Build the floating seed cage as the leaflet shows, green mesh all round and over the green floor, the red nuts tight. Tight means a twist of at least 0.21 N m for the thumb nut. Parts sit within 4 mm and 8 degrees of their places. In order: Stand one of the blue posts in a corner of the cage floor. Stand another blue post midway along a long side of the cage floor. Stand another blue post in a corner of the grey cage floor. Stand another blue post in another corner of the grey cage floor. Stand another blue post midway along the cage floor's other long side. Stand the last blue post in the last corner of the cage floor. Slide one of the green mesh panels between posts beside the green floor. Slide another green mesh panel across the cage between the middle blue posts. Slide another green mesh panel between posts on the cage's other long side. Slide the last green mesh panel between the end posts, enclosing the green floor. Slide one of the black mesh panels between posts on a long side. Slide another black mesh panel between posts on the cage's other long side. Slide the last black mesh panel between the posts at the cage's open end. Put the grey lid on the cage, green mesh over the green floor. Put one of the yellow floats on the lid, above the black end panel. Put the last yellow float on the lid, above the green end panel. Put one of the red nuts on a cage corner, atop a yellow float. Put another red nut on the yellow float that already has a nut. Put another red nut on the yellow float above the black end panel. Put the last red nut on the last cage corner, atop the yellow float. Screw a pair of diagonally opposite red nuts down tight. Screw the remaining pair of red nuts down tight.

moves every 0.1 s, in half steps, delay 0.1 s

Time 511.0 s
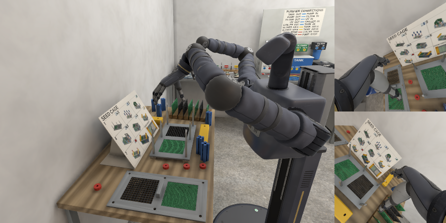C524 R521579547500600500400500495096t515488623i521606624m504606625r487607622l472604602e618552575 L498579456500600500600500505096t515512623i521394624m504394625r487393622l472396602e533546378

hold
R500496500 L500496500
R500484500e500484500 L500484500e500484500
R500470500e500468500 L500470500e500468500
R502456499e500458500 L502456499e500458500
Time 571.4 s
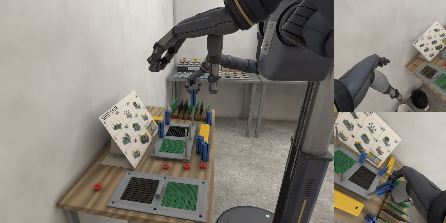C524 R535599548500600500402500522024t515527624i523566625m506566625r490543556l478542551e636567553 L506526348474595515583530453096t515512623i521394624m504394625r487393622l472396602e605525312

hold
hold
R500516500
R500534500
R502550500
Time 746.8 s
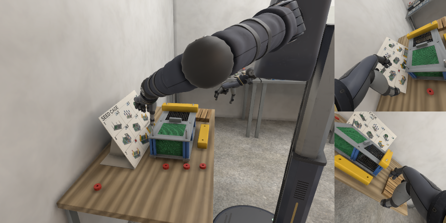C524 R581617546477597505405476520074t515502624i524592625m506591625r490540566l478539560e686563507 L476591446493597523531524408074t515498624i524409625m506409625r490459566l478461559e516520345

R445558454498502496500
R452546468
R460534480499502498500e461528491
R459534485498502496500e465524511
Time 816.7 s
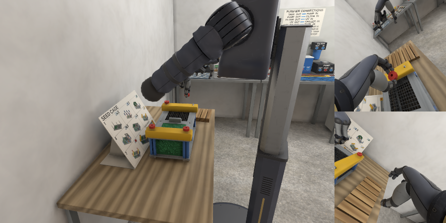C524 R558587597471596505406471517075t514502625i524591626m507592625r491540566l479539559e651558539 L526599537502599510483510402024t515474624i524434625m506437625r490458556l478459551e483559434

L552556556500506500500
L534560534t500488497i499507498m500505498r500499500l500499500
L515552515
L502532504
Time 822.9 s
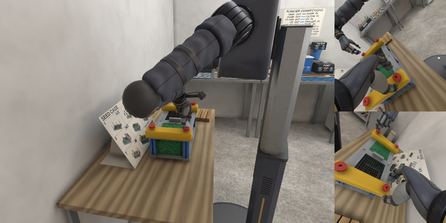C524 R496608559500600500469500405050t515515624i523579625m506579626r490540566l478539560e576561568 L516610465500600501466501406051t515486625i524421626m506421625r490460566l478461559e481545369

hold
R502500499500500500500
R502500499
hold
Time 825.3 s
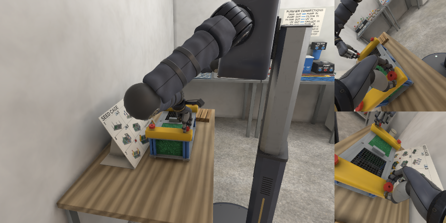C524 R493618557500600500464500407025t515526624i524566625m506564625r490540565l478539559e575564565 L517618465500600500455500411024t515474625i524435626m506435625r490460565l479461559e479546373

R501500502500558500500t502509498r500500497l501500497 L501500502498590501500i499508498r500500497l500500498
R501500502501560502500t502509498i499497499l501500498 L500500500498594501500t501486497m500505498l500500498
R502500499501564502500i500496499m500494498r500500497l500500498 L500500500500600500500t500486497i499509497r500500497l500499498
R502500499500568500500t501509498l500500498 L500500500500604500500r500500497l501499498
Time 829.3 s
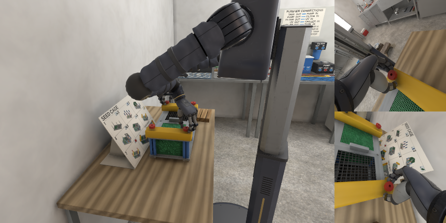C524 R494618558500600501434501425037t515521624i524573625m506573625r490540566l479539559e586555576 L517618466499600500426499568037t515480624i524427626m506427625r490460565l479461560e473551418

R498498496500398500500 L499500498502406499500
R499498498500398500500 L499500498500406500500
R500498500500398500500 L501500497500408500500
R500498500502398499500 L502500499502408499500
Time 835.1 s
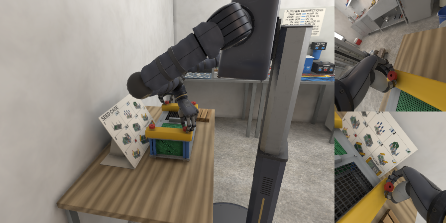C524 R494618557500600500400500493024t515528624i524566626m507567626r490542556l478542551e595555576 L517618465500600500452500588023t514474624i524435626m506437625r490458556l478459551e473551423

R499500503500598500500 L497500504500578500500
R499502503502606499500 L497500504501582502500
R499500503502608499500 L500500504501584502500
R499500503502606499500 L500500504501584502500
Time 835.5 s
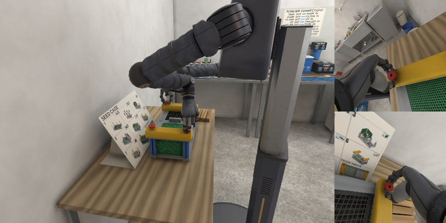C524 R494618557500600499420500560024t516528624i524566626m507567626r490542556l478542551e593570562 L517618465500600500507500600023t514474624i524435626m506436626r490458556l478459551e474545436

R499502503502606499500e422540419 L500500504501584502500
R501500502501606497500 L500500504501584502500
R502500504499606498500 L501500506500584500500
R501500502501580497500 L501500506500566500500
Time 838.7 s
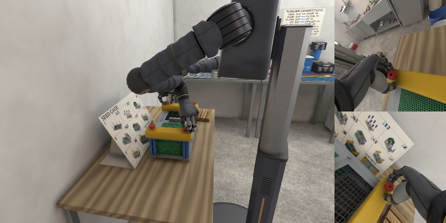C524 R494618557501600501400501493037t515521625i524573626m506573626r490540566l479539559e594555576 L517618466499600500451500587038t514479624i524427626m506427625r490460564l478460558e472549424

R499500503498428501500 L499500498502444499500l501500501
R500498504498426501500 L500500500501442497500
R500498500498420501500 L500500500500440500500
R499498498498416501500 L502500499500436500500
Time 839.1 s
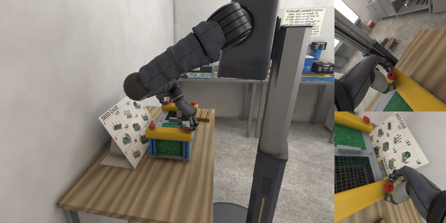C524 R494619558501600501419501441037t515521625i524573626m506573626r490540566l479539559e587546581 L517618466500600500418500557038t514479624i524427626m506427625r490460566l479461559e472550413

R499500498498408501500 L500500500502428499500e504500430
R497500499500400500500 L499500498502422499500
R497498499501396502500 L499500498500420500500
R499498498501396502500e398484465 L499500498500420500500
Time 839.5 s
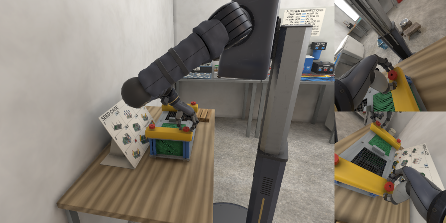C524 R494619558500600500476500403037t515521625i524573626m506573626r490540566l479539559e571548577 L517618466500600500400500507038t514479624i524427626m506427625r490460566l479460559e473551398

R502500499502396499500 L499500498502420499500
R501500502504394498500 L502500499502418499500
R501500502502394499500 L502500499500418500500
R501500502503396501500 L502500499501418502500
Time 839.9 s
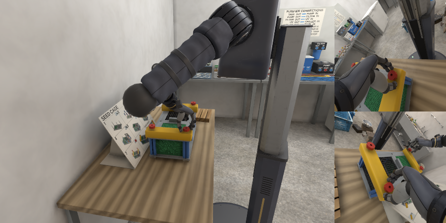C524 R494618557500600499552499414037t515521625i524573626m506573626r490540566l479539559e550545568 L517618466500600500415500447038t514479624i524427626m506427625r490460566l479460559e478551381

R501500502503396501500 L502500499501418502500
R499500503504402500500e468482483 L502498499502424499500
R501500502502438499500 L500500500502454499500
L501500502500484500500
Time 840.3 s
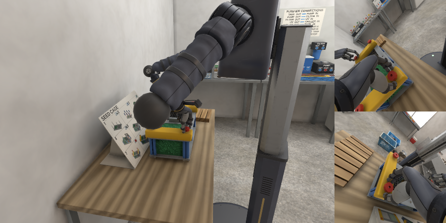C524 R494618557499600499597500474037t515521625i524573626m506573626r490540566l479539559e541542562 L517618465500600500460500408038t514479624i524427626m506427625r490460566l479460559e488554368

R499502503
hold
hold
hold
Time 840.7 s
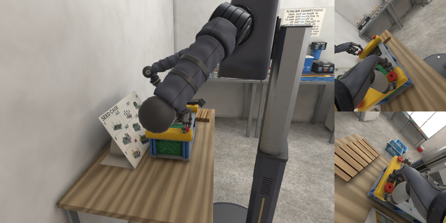C524 R494618558500600499599500483037t515521625i524573626m506573626r490540566l479539559e540541561 L517618466500600500467500406038t514479624i524427626m506427625r490460566l479460559e490555367

L501500497
hold
Rt500506500i500494500m500494500 Lt501496500i500507499m500505500
hold
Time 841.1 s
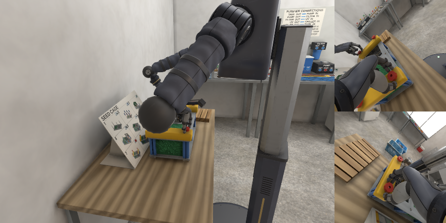C524 R494618558500600500599500483037t515521625i524573626m506573626r490540566l479539559e540541561 L517618465500600500466500406038t514479624i524427626m506427625r490460566l479460559e490555367

Rt500506500i500494500m500494500 Lt500496500i500506500m500505500
Rt500500499i500494500m500494500 Lt500497500i500504500m500505500
Ri500494500m500494500 Lt500502500i500504500m500505500
Rt500502499i499498499m500498499 Lt500502500i499500500m501505500
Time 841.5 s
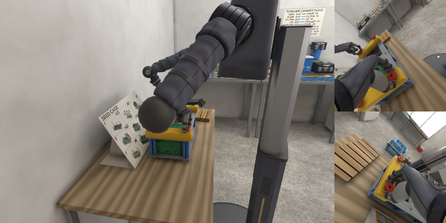C524 R494618558500600500599500483026t515525625i524565626m507566626r490540566l479539559e540541561 L517618466500600500466500406027t515476624i524434625m506433625r490460566l479460559e490555367

Rt500508499i499498499m500498498 Lm501505500
Rt501513498i499497499m500496498r500500497l500500498 Lt500497500i499502500m500501500
Rt501514497i499495499m499494498 Lt501493499i500504499m500502498r500500498l500500499
Ri499494498r500500497l501500497 Lt501494499r500500497l500500497
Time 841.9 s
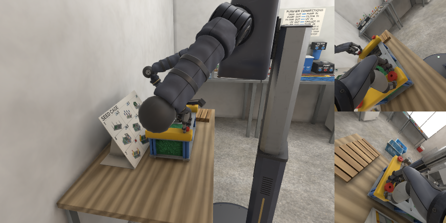C524 R494618558500600499599500483024t515526624i524564626m507566626r490540565l479539559e540541561 L517618466500600500466500406027t515477624i523435626m507437626r490460566l479460559e490555367

Rr500500497 Lt500494499i500504499
Rm500493497l501501498 Lt500494499m499503499r500500497l500500498
Rr500500497l500500498 Lt501493499i499505499r500500497l501499498
Lm500504499l501499498
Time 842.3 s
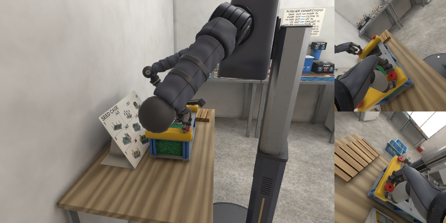C524 R494618558500600499599500483023t515527624i524564625m506566626r490540561l479539555e540541561 L517618466500600500466500406025t515475624i524435625m506436625r490460563l479460556e490555367

R499498498500522500500r500501497l500500498 L502500499500518500500t501493499r500500497l500499498
R499500498500564500500 L502500499500552500500
R499500498500594500500 L500502500500576500500t501492499i499506499r500499497l500500498
R500500500500602500500r499501498l500501498 L500502500500584500500t501492498m500504499l500499498
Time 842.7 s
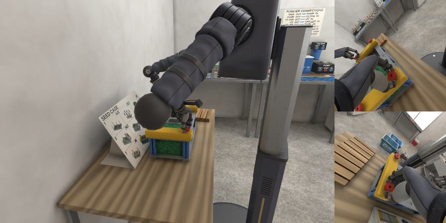C524 R494618558500600500592500462023t515527624i524564625m506566625r490541558l479540553e541542562 L517618466500600500450500413024t515475624i524435626m506437625r490460559l479459554e485553370

R500500500500602500500e560512541 L500500500500584500500t500490498i499507498
R500500500500604500500 L499500498500584500500t500489498i499508498m500505499r499499499l500499498
R500500500500604500500t500511498r500502499l500501499 L499502498498584501500r499499499
R500500500500604500500 L500502500498584501500
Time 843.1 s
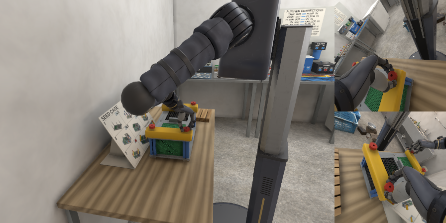C524 R494618558500600500539500408023t515527624i524564625m506566625r490541556l478541551e553546570 L517618466500600501409500460023t515475624i523435626m507437625r490458557l478458552e476550385

R498500501501602502500e600504541 L499502498500584500500r500499499
R498500501501602502500 L497502499500584500500
R499500503500600500500 L497502499498580501500
R499500503498594501500 L498502501498574501500
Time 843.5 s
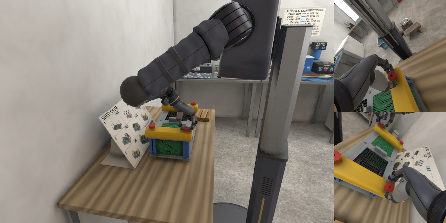C524 R494618557500600501463501407023t515527624i524565625m506566625r490543556l478541551e574548578 L517618465500600501402500522023t515475625i523436626m507437625r490457556l478458551e472550402

R499502503501588502500 L496502502500570500500
R499502503503582501500e553498506 L496502502501566502500
R500500500501576502500e547526487 L496502502501562502500
R499502503500576500500e544548473 L496502502501560502500
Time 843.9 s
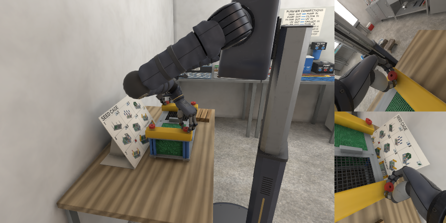C524 R494618557501600500413501450023t515527624i524565625m506566626r490543556l478541551e588547581 L517618465500600500428500569023t515474625i523435626m507437626r490457556l478458551e471549417

R499502503500578500500 L497502504501560502500
R499500503500578500500 L497502504501562502500
R499502503502584499500 L497502504500568500500
R499502503502596499500 L497502504501576502500e509482556
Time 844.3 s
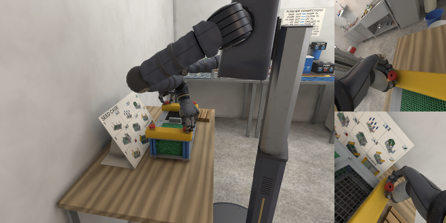C524 R494618557500600499400500506023t515527624i524565625m506566626r490543556l478541551e595557574 L517618465500600500467500594023t515474624i523435626m507437626r490457556l478458551e472547428

R500500504500604500500 L498502505501582502500
R500500504502604499500 L498502505501582502500
R502500504502604499500 L498502505502582499500
R502500504502604499500 L500502504502584499500
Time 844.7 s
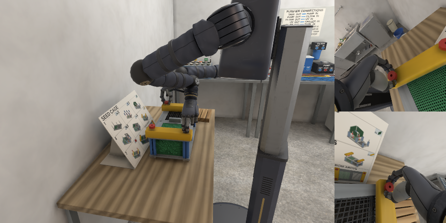C524 R494618557500600499431501572023t515527625i524565625m506566626r490543556l478541551e590572559 L517618465500600499526501597023t514474624i523435626m507436626r490457556l478458551e474543440

R502500504502604499500 L500502504503584501500
R502500504502602499500 L501502506503582501500
R503500501501572497500 L501502506502558499500
R503500501501530497500 L503502505502524499500
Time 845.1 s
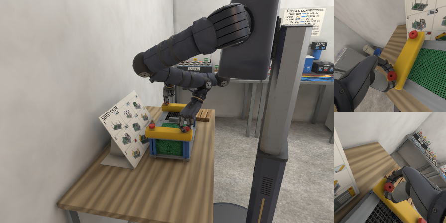C524 R494619558499600499502501600023t515526625i524564625m506565625r490543556l478541551e574580541 L517618465499600500578501563023t514474625i523436626m507437626r490457556l478458551e476537448

R503500501e495496503
Re500496509 L504502507502500499500t504489497m500504498
hold
R501500502500500500500 L500500500500500500500
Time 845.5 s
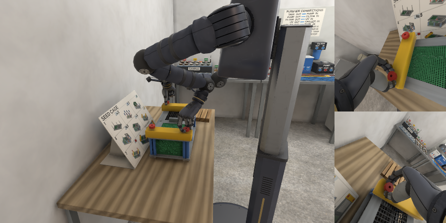C524 R494619558500600500516500599023t515526625i524564625m506566625r490543556l478541551e570580539 L517618465499600499584501554023t513475624i523436626m507437626r490457556l478458551e476536450

hold
hold
hold
hold
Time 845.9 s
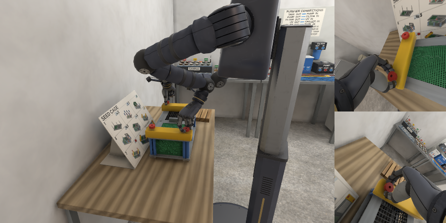C524 R493619558499600500517500599023t515526625i524564625m506565625r490543556l478541551e570580539 L516618465499600498585502553024t514476624i523437626m507438625r490457556l478458551e476536450

R500500500500500500500 L500500500500500500500
hold
hold
hold
R502500499500492500500t500508498i500497499m500496499 L502502504504494498500t502492499i500503499m500501500
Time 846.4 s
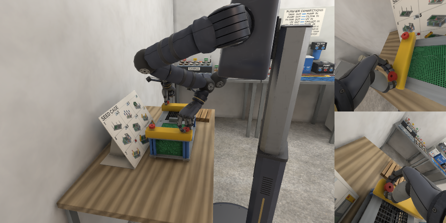C524 R493619558499600500518500598023t515526625i524564625m506565625r490543556l478541551e569580538 L516618464499600498585502553024t514476624i523437626m507438625r490457556l478458551e476536450

R503500501499486498500t500501500i500499500m500499500 L504502507505490497500t500499500i500501500m500501500
R503500501499486498500t500499500i500501500m500501500 L504502507505488497500t500501500i500499500m500499500
R503500501500482500500t499497500i500502500m500503500 L505502506504482498500t501503500i500498500m500498500
R501500502500450500500t499496500i500503500m500504500 L505502504502458499500t501504500i500497500m500497500
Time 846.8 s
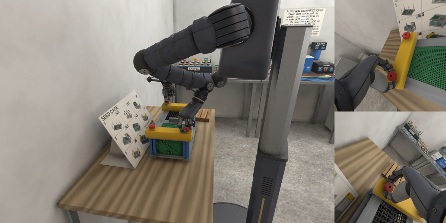C524 R494618558500600500511500599025t516525625i524565626m506566626r490543556l478541551e571580540 L516618465499600499582501557026t513477624i524436626m507436625r490457556l478458551e476536449

R501502502500414500500t499494500i500507500m500506500r500499501l500499501 L505502504502432499500t501506500i500492500m500492500r500501501l500501501
R503500501500398500500t499497500r500499502e582472579 L504502503502418499500t501502500m500492499r500503503
R502500499500394500500r500498506l500499504 L503500501502416499500t501499500m500493499r500502506l501502505
R499500498498394501500r500499504l501499504 L502500499502418499500m500498500r500501504l500501504
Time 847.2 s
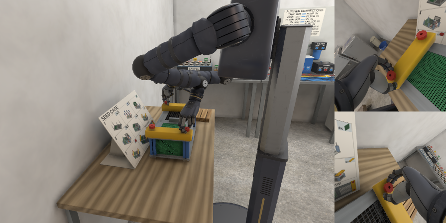C524 R494619558501600500459500591037t515520625i524572625m506572626r490542557l478541551e584577551 L517619466499600500550500587038t514482624i524429626m507428625r490459557l478459551e475541444

R498500496498394501500r500499506l501499506e555436584 L499500498502418499500r500500503l501501506
R501500497498394501500i499500500r500499505 L499500498502418499500r500500502
R502500499498396501500t500501499l501500504 L500500500500422500500m500501500r500500502l501501503
R499500498498406501500r500500502e497418567 L500500500500430500500r500500502
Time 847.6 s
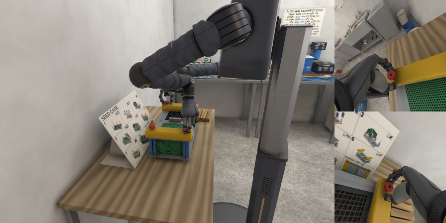C524 R494619558501600500406501534038t515520625i524573625m506573626r490540564l478539558e595564568 L517618465499600500489500599038t515480624i524427626m507426625r490460562l479461558e473546433

R499500498498418501500l500500501e474412563 L500500500502438499500r500500502l500500501
R501500502498426501500e465420550 L497502499502442499500r500500502
R500500504498430501500e464442530 L497502499501446497500r500500502
R500500504498434501500i501500500 L500500500500448500500
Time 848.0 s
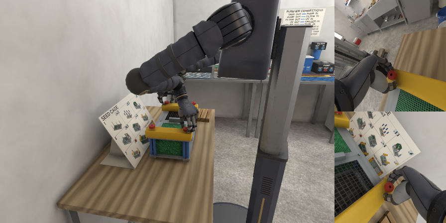C524 R494619557501600501404501471037t515521624i523573625m506573626r490540566l479539560e591547581 L517619466499600500443500582038t515480624i524427626m507427625r490460565l479461559e472549422

R501500502498432501500 L500500500500446500500
R499500498500422500500 L500500500502440499500
R499500498500412500500m500501500 L500500500502432499500
R498500496500404500500 L499500498500426500500
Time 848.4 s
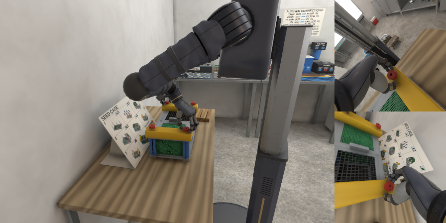C524 R494619558500600501433500426037t515521624i524573625m506573625r490540566l478539560e582544581 L517619466500600500414500551038t515480624i524427626m507427625r490460566l479461560e472550411

R497500499500398500500 L499500498500422500500e507500422
R500500500500396500500i499500500 L499500498502420499500
R500500500502396499500e398486460 L499500498502420499500
R500500500502396499500 L502500499500420500500
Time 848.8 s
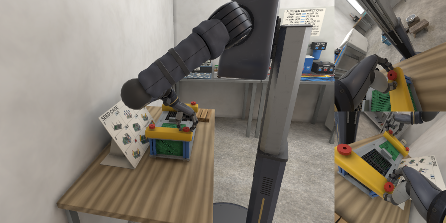C524 R494619558499600499501499400037t515521624i524573625m506573625r490540566l478539560e564546575 L517619466500600500400500494038t515480624i524427626m507427625r490460566l479461560e474551394

R501500502502394499500 L502500499500418500500
R501500502502394499500 L502500499502418499500
R501500502503396501500 L502500499503420501500
R500500500503396501500e459482474 L502500499501420502500
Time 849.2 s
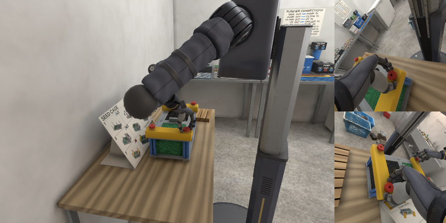C524 R494619557500600499572499430037t515521624i523573625m506573625r490540566l478539560e545543565 L517619466500600500422500437038t515480624i524427626m507427625r490460566l479461560e480551378

R499500503503398501500 L502500499500420500500
R499500503502430499500 L500498500500446500500
R500500500502472499500 L501498502500478500500
hold
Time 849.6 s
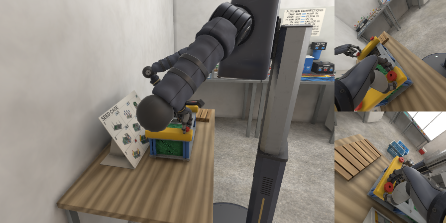C524 R494618557500600499600500491037t515521624i523573625m506573625r490540566l478539560e539540561 L517618465500600500465500406038t515480624i524427626m507427625r490460566l479461560e489555368

hold
L500502500
hold
hold
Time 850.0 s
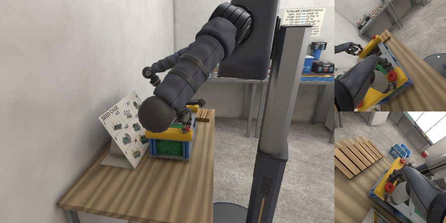C524 R494619558500600500600500494037t515521624i523573625m506573625r490540566l478539560e539540561 L517618466500600500467500406038t515480624i524427626m507427625r490460566l479461560e490555367

hold
Rt500504501i500495500m500495500 Lt500495500i500507499m500505500
hold
Rt500504500i500495500m500495500 Lt500495500i500506500m500505500
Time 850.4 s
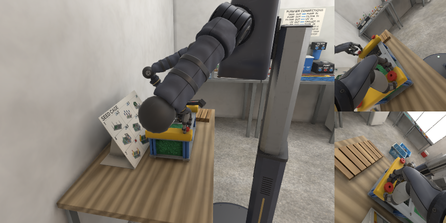C524 R494619558500600500600500494035t515522624i523572625m506572625r490540566l478539560e539540561 L517618465500600500467500406035t515479624i524429626m507428625r490460566l479461560e490555367

Rt500505500i500495500m500495500 Lt500496500i500504500m500505500
Rt500506500i500495500m500495500 Lt500501500i500502500m500505500
Rt500500499i500497500m500495500 Li500499500m500505500
Rt500505498i500498499m500498499 Lt500497500i500502500m500501500
